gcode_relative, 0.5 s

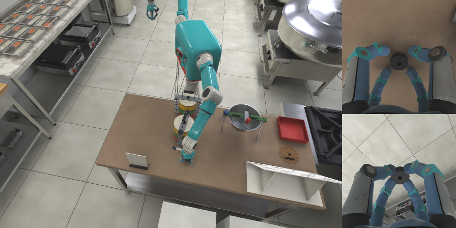R 244 -517 283, 0 0 -100, 95 -33 0, 21, tips 0 -16 123, 19 0 122, 0 18 122, -16 0 123. L 299 753 15, -1 1 -100, 26 -97 -1, 42, tips 0 28 123, 28 0 123, 0 -28 123, -28 0 123. Base. Camera 533 1209 1201, -15 -56 -81, -97 26 0

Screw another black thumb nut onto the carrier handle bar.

T1 G91 G1 X0.0 Y0.0 Z0.0 A0.0 B0.0 C0.0 S5.8
T1 M100 (index) -0.1 0.0 0.9
T2 G91 G1 X0.0 Y0.0 Z0.0 A0.0 B0.0 C0.0 S31.4
T2 M100 (thumb) 0.0 -4.8 0.3
T2 M100 (index) -4.4 0.0 -0.1
T2 M100 (middle) 0.0 4.4 -0.1
T2 M100 (ring) 4.4 0.0 -0.1
